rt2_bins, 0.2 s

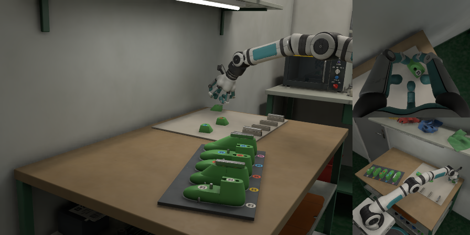R 915 -275 66, 57 -17 -81, -82 -16 -54, 32, tips 0 -17 140, 18 -6 147, 16 22 109, -16 22 108, -26 -9 108. Base. Camera 135 1314 385, 52 -82 -23, -84 -54 3

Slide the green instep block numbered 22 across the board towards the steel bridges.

0 128 128 124 126 127 124 205 128 129 128 128 128 128 128 128 128 128 128 128 128 128 128 128 128 128
